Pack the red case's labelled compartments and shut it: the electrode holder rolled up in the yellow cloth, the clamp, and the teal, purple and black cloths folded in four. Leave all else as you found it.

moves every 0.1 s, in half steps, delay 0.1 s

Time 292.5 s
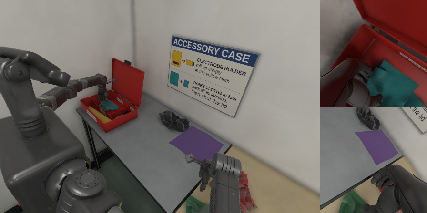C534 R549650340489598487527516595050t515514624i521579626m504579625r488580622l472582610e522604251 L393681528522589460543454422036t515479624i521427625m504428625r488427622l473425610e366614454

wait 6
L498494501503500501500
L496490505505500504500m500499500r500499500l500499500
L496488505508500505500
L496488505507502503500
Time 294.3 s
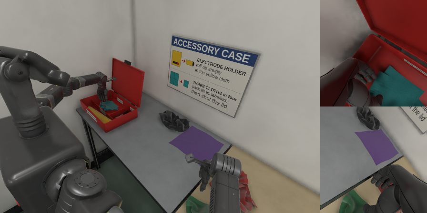C534 R549650340489598487527516595050t515514624i521579626m504579625r488580622l472582610e522604251 L392676531516594471545467417038t515480624i521426625m504426625r488426622l473424610e360609454

L497486502507500503500r500499500
L497486502
L498486501504500502500
L498486501504500502500
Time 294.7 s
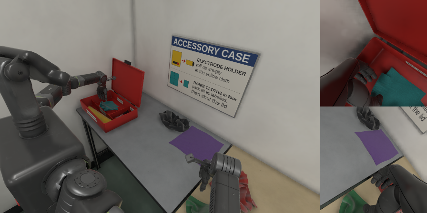C534 R549650340489598487527516595050t515514624i521579626m504579625r488580622l472582610e522604251 L391674532514596474546471416038t515480624i521426625m504426625r487426622l473424610e359608454

L498488501504500502500t500501500i500499500
L497488502504500502500
L497486502505500501500
L498484501505500501500
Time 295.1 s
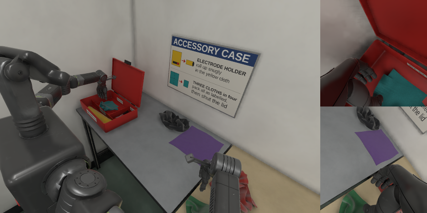C534 R549650340489598487527516595050t515514624i521579626m504579625r488580622l472582610e522604251 L391672532512596477546474415039t515480624i521426625m504426625r487425622l473424610e358607454

L500486500504500502500
L499486498504500502500
L501486497504500502500
L499486498504500502500
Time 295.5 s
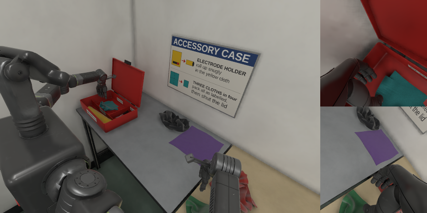C534 R549650340489598487527516595050t515514624i521579626m504579625r488580622l472582610e522604251 L390669533511597480547477415040t515480624i521425625m504426625r487425622l473424610e356606453

L501486497504500502500
L498486497504500502500
L500486496504500502500
L501486497504500502500
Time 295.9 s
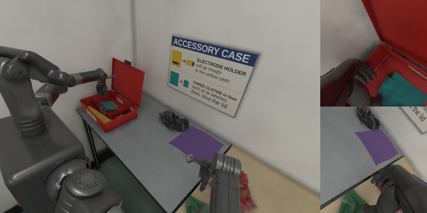C534 R549650340489598487527516595050t515514624i521579626m504579625r488580622l472582610e522604251 L390666532509598483547481414040t515480624i521425625m504426625r487425622l473424610e354605453

L501486497
L501486497503500501500
L501486497504500502500
L501486497504500502500
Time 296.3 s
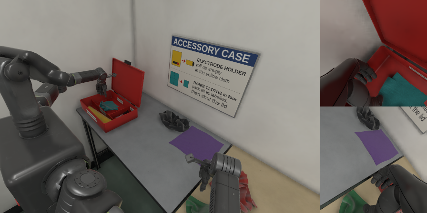C534 R549650340489598487527516595050t515514624i521579626m504579625r488580622l472582610e522604251 L391664532508598485547483414040t515480624i521425625m504426625r487425622l473424610e353604453

L498486497504500502500
L500488496
L501490497503500501500
hold
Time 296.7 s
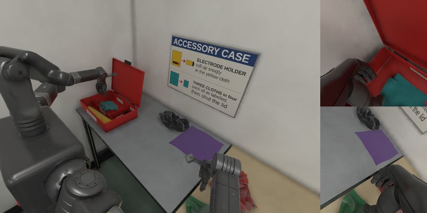C534 R549650340489598487527516595050t515514624i521579626m504579625r488580622l472582610e522604251 L391662532507599487548486413040t515480624i521425625m504426625r487425622l473424610e352603452

hold
hold
L506500494505500501500
L513504490511500503500
L518508484518500506500
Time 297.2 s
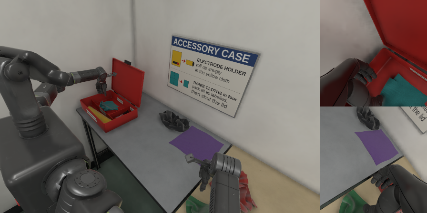C534 R549650340489598487527516595050t515514624i521579626m504579625r488580622l472582610e522604251 L392662531506599490548488413040t515480624i521425625m504426625r487425622l473424610e351603452

L525512480522498505500
L530514477526498505500e493502500
L532516476527498507500e497502499
L534516475527498507500e505506501
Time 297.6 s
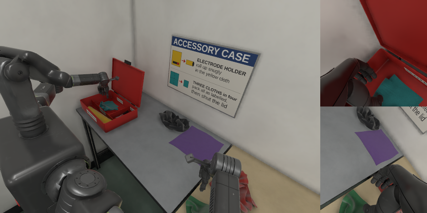C534 R549650340489598487527516595050t515514624i521579626m504579625r488580622l472582610e522604251 L397665528502600507549505413040t515480624i521425625m504426625r487425622l473424610e349604452

L534516475529498506500e511510503
L533518478529500506500
L532520476527500507500
L529522478525498506500
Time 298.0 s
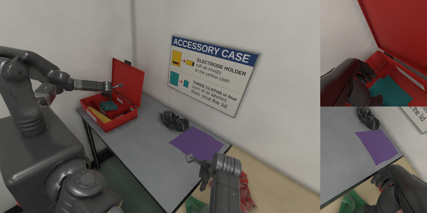C534 R549650340489598487527516595050t515514624i521579626m504579625r488580622l472582610e522604251 L404668524497596527549525416040t515480624i521425625m504426625r487425622l473424610e352607452

L525526483522498505500
L518532487514500503500
L513536490505500501500
L506538494
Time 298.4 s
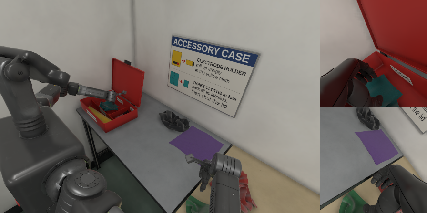C534 R549650340489598487527516595050t515514624i521579626m504579625r488580622l472582610e522604251 L409674521494592540548537421040t515480624i521425625m504426625r487425622l473424610e356611453

L504538495
L502530496
L502522496e510504501
hold
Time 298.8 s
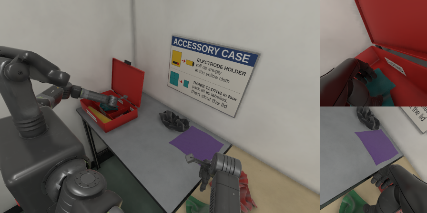C534 R549650340489598487527516595050t515514624i521579626m504579625r488580622l472582610e522604251 L410682520494592540548537421040t515480624i521425625m504426625r487425622l473424610e359614453

hold
L497498499
hold
hold
hold
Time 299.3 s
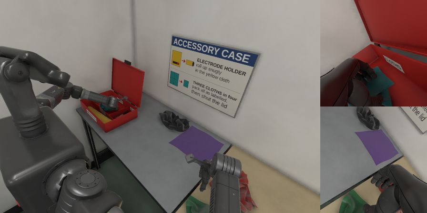C534 R549650340489598487527516595050t515514624i521579626m504579625r488580622l472582610e522604251 L410683520494592539548537421040t515480624i521425625m504426625r487425622l473424610e359613453

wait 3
L498500501
L498502501
hold
L499502498
hold
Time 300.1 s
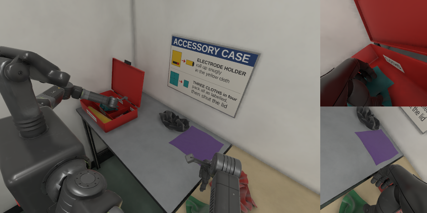C534 R549650340489598487527516595050t515514624i521579626m504579625r488580622l472582610e522604251 L410683520494592539548537421040t515480624i521425625m504426625r487425622l473424610e360614453

L499502498
L500502500
Lt501501500
L498502501
hold
Lt501502501
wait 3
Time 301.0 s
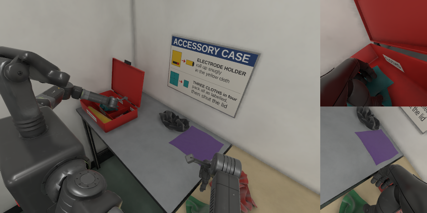C534 R549650340489598487527516595050t515514624i521579626m504579625r488580622l472582610e522604251 L410683520494592539548537421039t515480624i521425625m504426625r487425622l473424610e360614453

hold
Lt501503500
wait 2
L501502502t502503501
L503502505
L505502509
L506502510
L506502510
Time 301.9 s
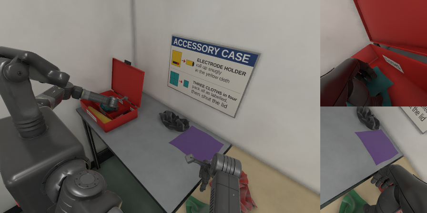C534 R549650340489598487527516595050t515514624i521579626m504579625r488580622l472582610e522604251 L410683521494592539548537421040t514481625i521425625m504426625r487425622l473424610e361614453

L506502510t503502500
L506502510t503501500
L506502510
L506502510
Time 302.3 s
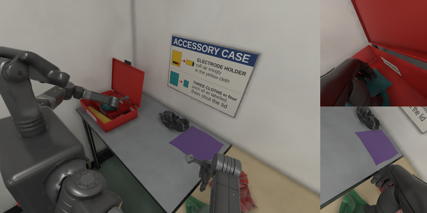C534 R549650340489598487527516595050t515514624i521579626m504579625r488580622l472582610e522604251 L411683523494592539548537421041t514482625i521425625m504426625r487425622l473424610e362614454

L506502510t503500500
L504502511t504500500
L506500510
L505500509
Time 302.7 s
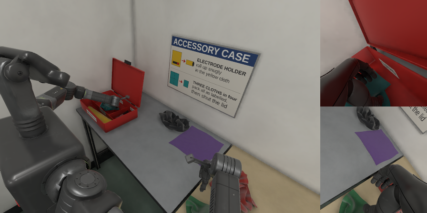C534 R549650340489598487527516595050t515514624i521579626m504579625r488580622l472582610e522604251 L413683525494592539548537421041t516481625i521425625m504426625r487425622l473424610e364615454

L505502509
L502502508t501500500
hold
Lt501500500
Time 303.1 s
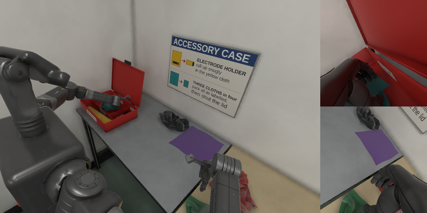C534 R549650340489598487527516595050t515514624i521579626m504579625r488580622l472582610e522604251 L414683526494592539548537421041t516481624i521425625m504426625r487425622l473424610e365615454

Lt500499500
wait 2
L498492501t500499500
L499484498
L499472498t499500500
L497466495m500499500r500499500l500499500
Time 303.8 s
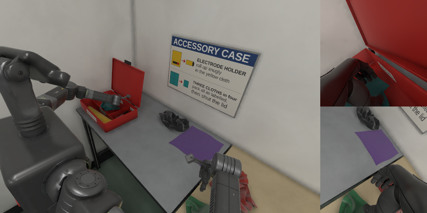C534 R549650340489598487527516595050t515514624i521579626m504579625r488580622l472582610e522604251 L414681526494592539548537421040t516481624i521425625m504426625r487425622l473424610e364614454

L497460490497506499500
L496458486491512501500t500502500i500499500m500498500r500498500l500498500
L495458484488516503500r500499500
L494460483485518502500t500502500i500498500m500498500r500499500l500498500
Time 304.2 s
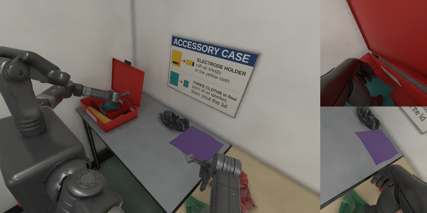C534 R549650340489598487527516595050t515514624i521579626m504579625r488580622l472582610e522604251 L414674525495593537545535418041t515481624i521425625m504425625r487424622l473423610e360611454

L493462481485520502500r500499500
L492462479485520502500t500502500i500498500r500498500l500498500
L494460478485520502500m500499500e462472490
L495460480485522502500t500502500m500499500r500498500
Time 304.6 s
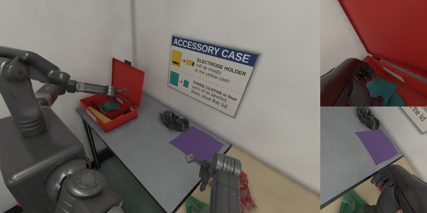C534 R549650340489598487527516595050t515514624i521579626m504579625r488580622l472582610e522604251 L413667520498596528532527409045t515483624i521423625m504423625r487423622l473421610e352606452

L495462480485522502500i500499500m500499500
L495464480485520502500i500499500m500498500l500499500
L493462481485518502500t500501500i500499500m500499500r500499500
L494466483487518501500t500501500i500499500m500499500l500498500
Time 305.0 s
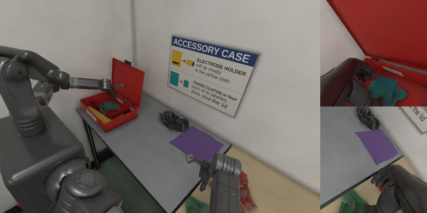C534 R549650340489598487527516595050t515514624i521579626m504579625r488580622l472582610e522603251 L412659516500598518518518403048t515485624i521422625m504422625r487421622l473420610e345602450

L496472486489514502500i500499500
L497480490492510502500
L499488494496506500500
hold
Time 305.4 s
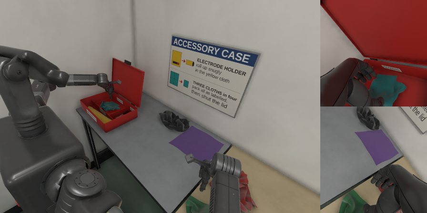C534 R549650340489598487527516595050t515514624i521579626m504579625r488580622l472582610e522603251 L411653513499600510507510401049t515485624i521421625m504421625r487421622l473418610e341600449

hold
hold
R500498504500502500500t500499500i500501500m500502500r500501500l500501500 L508494490498506501500t500502500i500498500m500498500r500498500l500499499
R502498508502504499500t500498500i500503500m500503500r500502500l500502500 L520490479498512501500t500503500i500497500m500497500r500497500l500498499
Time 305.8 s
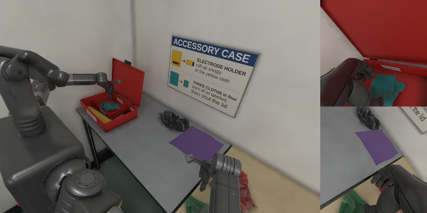C534 R549650340489598487528516595050t515514624i521579626m504579625r488580622l472582610e522604251 L411653512500600509505509400050t515486624i521421625m504421625r487420622l473418610e341600449

R506496513t500497500m500503500r500503500l500503500 L533484469496518500500t500505500i500496500m500496500r500495500l500496500
R506496517502504496500 L539482460496522500500t500502500i500498500m500498500r500498500l500498500
R507496519502506496500t500496500i500504500m500504500r500504500l500504500 L545478454494526501500t500506500i500494500m500494500r500494500l500495500e509486504
R506496522502506496500t500498500i500502500m500502500r500502500l500502500 L549476449494530501500t500502500i500498500m500498500r500498500l500498500
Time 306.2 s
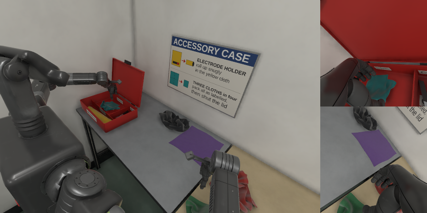C534 R550650344490599489531514594057t515511624i521583626m504583625r487584622l472586610e523605253 L419649504500600506490506401058t515490624i521416626m504416625r487416622l472414609e342598449

R508496521502506496500t500495500i500505500m500505500r500505500l500504499 L552476447494532501500t500507500i500493500m500493500r500493500l500494499
R507496524505506497500t500497500i500502500m500502500r500502500l500501500 L554478446494532501500t500503500i500498500m500498500r500498500l500498500
R506498522505506497500t500494500i500506500m500506500r500505500l500505499 L555482448494530501500t500507500i500493500m500493500r500493500l500495498
R506498522502506496500t501497500i500503500m500503500r500502500l500502499 L555484448494528501500t500503500i500498500m500498500r500498500l500498499
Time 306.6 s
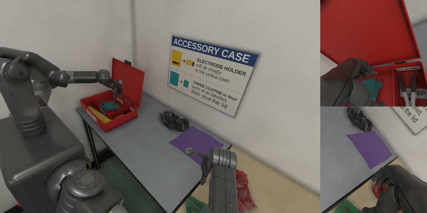C534 R552649348491599491535511593064t514507624i521586626m504586625r487587622l472590609e525607255 L429645494500600502470502405068t515495624i521412626m504412625r487411622l472409609e344597450

R506496522502506496500t501494500i500506500m500506500r500506500l500504498 L557486447496526500500t500507500i500493500m500493500r500493500l500494498e528490509
R508496521502506496500t500497500i500503500m500503500r500503500 L557486447497522499500t500503500i500497500m500497500r500497500l500498499e536486509
R508496521504506495500t500494500i500505500m500505500r500506499l500507497 L560488448499520498500t500506500i500494500m500494500r500494500l500496498e536488509
R506496522504506495500t500497500r500503499 L561490447499520498500t500503500i500497500m500497500r500497500e543488509
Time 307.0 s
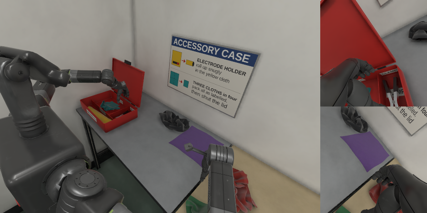C534 R554649353494600494540508591077t515501625i521593626m504593625r487593622l473591609e527608259 L443643482499600500452499412082t515502625i521405626m504405625r487404622l472404606e352594452

R506496522502506496500t500495500i500505500m500505500r500505500l500507497 L563492446500520500500t500505500i500495500m500495500r500495500l500495498
R506494522503506498500l499506497 L562492448502520499500l500497499
R506496522502506496500t500495500i500505500m500505500r500505500l499506497 L562496448500520500500t500504500i500497500m500496500r500496500l500497499
R506494522504506495500l499506497 L562496448500520500500i500498500m500496500r500497500l500498499
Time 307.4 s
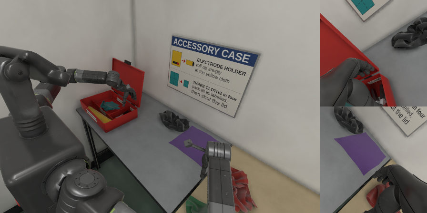C534 R556649358496600496544505590088t515495625i521599626m504598626r487599622l473595607e529609263 L456642471499600500440500420093t515507624i521399626m504400625r487399622l472399604e362593454

R506496522504506495500t500495499i500504499m500505499r500505500l499506497 L562494448500518500500t501503499i500497499m500496500r500497500l500498499
R505496520502506496500m500504500l499506497 L562494448499518498500l500498499e555492502
R503496521503504498500t500496499i500504499m500505500r500505500l499506497 L561494449499518498500t500503499i500497499m500497500r500497500l500498499e556488499
R504494519503504498500t500499500i500502500m500501500r500501500 L552494455500518500500t500502500m500499500r500498500
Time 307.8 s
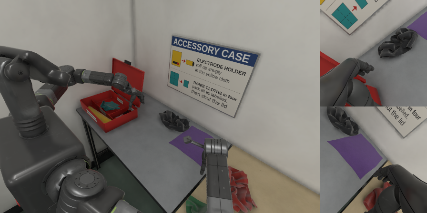C534 R557648362498600498547502588096t515491624i521602625m504603625r487603622l473598605e530611265 L468641461499600500431499428096t515510624i521399626m504396625r487396622l472397603e371592454

R504496514502504496500t500498499i500503499m500503500r500503500l499506497 L541494464502514499500t500502500i500496499m500498500r500498500l500498499
R502496511 L530494472501510497500
R499496505502502499500i500502499 L514498485
R497496502
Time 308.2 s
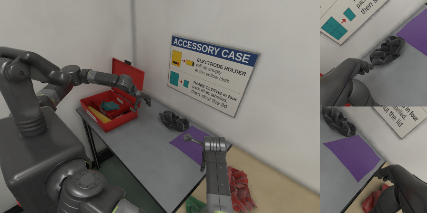C534 R559648365500600500549500587096t515489623i521603625m504606625r487607622l472604602e531612268 L477640454500600500424500435096t515512623i521395624m504394625r487393622l472395602e380591454

Rt500499500 L496498500500500500500
hold
hold
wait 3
B507499500
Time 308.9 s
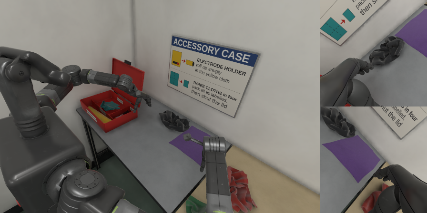C534 R558648365500600500549500587096t515488623i521602626m504607625r487607622l472605602e531612268 L477640454500600500424500435096t515512623i521395624m504394625r487393622l472395602e380591454

B520497500
B533495500
R508506509498500501500 B541494501
B541495501
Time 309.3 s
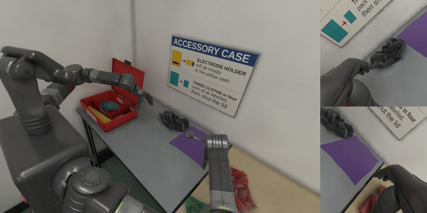C534 R565647371500600501550499587096t515488623i521602626m504607625r487607622l472605602e541612277 L484640460500600501424500435096t515512623i521395624m504394625r487393622l472395602e389591462

B533496500
B518497500
R487488489
hold
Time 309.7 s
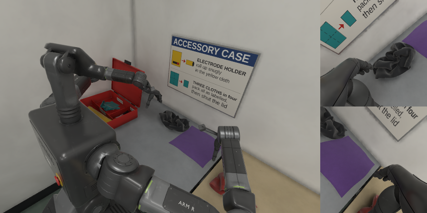C534 R576649381499600500549501587096t515488623i521602626m504607625r487607622l472605602e548612282 L494641470499600500425499434096t515512623i521395624m504394625r487393622l472395602e396591468

hold
hold
L508508509
hold
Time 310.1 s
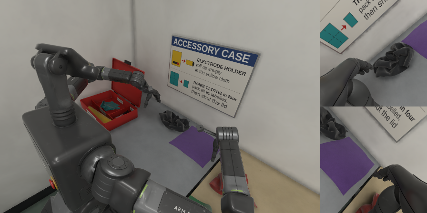C534 R574647378500600500549500587096t515488623i521602626m504607625r487607622l472605602e547612282 L492640467500600501424500435096t515512623i521395624m504394625r487393622l472395602e396591468

hold
hold
hold
hold
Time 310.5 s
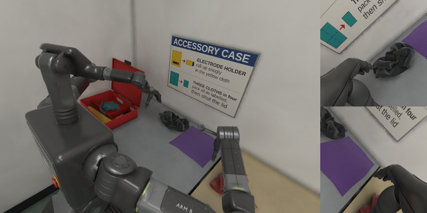C534 R575648379500600500549500587096t515488623i521602626m504607625r487607622l472605602e548612282 L493641468500600500424500435096t515512623i521395624m504394625r487393622l472395602e396591468

hold
hold
hold
hold
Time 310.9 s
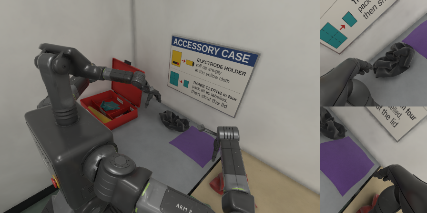C534 R575648379500600500549500587096t515488623i521602626m504607625r487607622l472605602e548612282 L493641468500600500424500435096t515512623i521395624m504394625r487393622l472395602e396591468

hold
hold
hold
hold
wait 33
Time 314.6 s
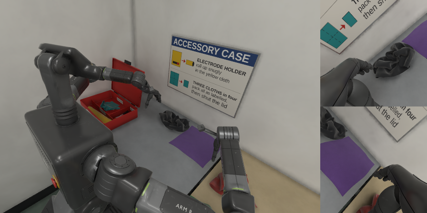C534 R575648379500600500549500587096t515488623i521603625m504607625r487607622l472605602e548612282 L493640468500600500424500435096t515512623i521395624m504394625r487393622l472395602e396591468

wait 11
R500500507 L509502495
R505504516 L523508491500502500500
R510510524500502500500 L538514486
R514514531 L548518483500504500500
R516516537502502499500 L556522480
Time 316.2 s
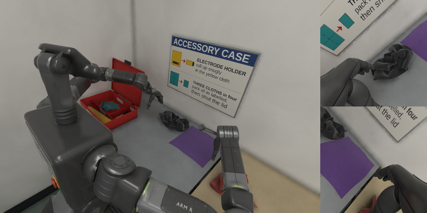C534 R576649382500600500550500587096t515488623i521603625m504607625r487607622l472605602e549613285 L498642467499600500424500435096t515512623i521395624m504394625r487393622l472395602e401592467

R517516539501504497500 L560522480501504497500
R515518540 L561524477e562510483
R515516540502504499500 L559522478501504497500
R517516539 L561524477502504499500
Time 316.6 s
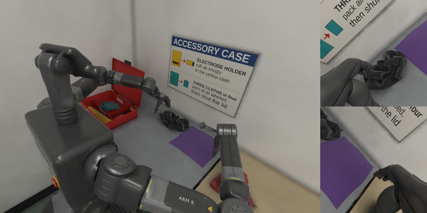C534 R581654391500600500552500586096t515488623i521603625m504607625r487607622l472605602e551617296 L512648462500600500422500437096t515512623i521395624m504394625r487393622l472395602e416595464

R517518539502502499500 L562524479502504499500
R517518539501502497500 L562522479
R517520539501504497500 L560522480501504497500
R514520536 L559522478501504497500e558514468
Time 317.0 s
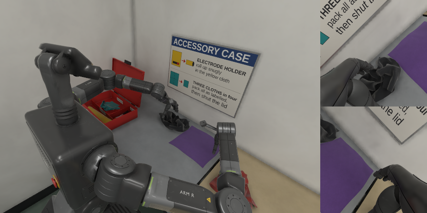C534 R585658400500600501553499585096t515488623i521603625m504607625r487607622l472605602e552620304 L526654457500600501420500439096t515512623i521395624m504394625r487393622l472395602e429599458

R511524533502504499500 L559524478501504497500
R509526530 L561524477
R508528525 L558524479502504499500
R507530524 L554528481
